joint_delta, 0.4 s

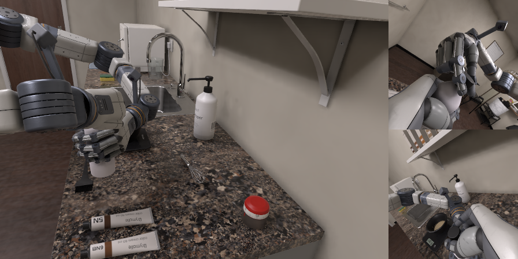R joints 72 5 -59 50 121 -82 -5, 420 121 1176, -79 36 -50, 42 91 0, 4, tips 15 34 125, 15 63 126, 6 44 73, -10 40 66, -22 39 60. L joints 60 56 -84 81 -8 60 153, 405 84 1115, -56 -81 -14, -82 57 -3, 4, tips 16 -40 118, 21 -57 121, 4 -60 120, -12 -64 122, -28 -72 109. Torso joints 704. Camera 814 -226 1378, -36 82 -44, 90 43 7

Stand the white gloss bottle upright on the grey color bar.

R479537501580485555551496t509553458i513447458m500501494r500500495l501501495 L462553521594535372477496t508459474i498527488m500500500r500500500l499505500
